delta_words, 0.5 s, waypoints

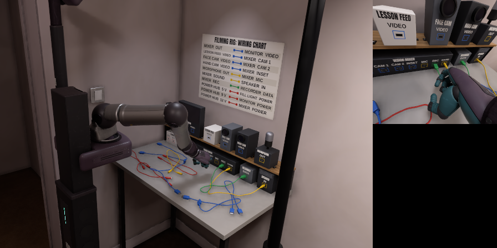R 122 800 1549, -4 89 45, 99 -2 13, 10, tips 17 30 106, 18 65 108, 6 43 74, -10 40 66, -21 39 59. Base. Camera 858, 2 34 94, 100 -5 0

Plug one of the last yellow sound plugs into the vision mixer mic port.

R left 56 away 12 tipnear 1 ccw 57 open 1t500500500i500500500m500500500r500500500l500500500 B500500500
